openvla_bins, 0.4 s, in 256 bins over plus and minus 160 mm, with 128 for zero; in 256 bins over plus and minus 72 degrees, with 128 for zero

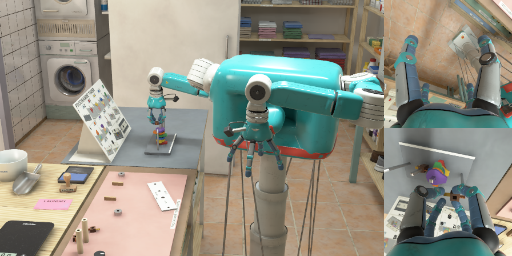R -160 -35 2205, -2 88 48, -66 35 -67, 23, tips 0 -17 121, 19 0 123, 0 19 123, -15 0 121. L 176 96 1360, 0 93 36, -94 -13 33, 126, tips 0 73 123, 73 0 123, 0 -73 123, -73 0 123. Base. Camera 902, 0 -93 -35

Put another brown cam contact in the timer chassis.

140 106 198 128 142 133 17 128 128 128 128 128 128 128 128 128 128 128 128 128 128 128 128 128 128 255 128 128 128 128 128 128 128 128 128 128 128 128 128 128 128
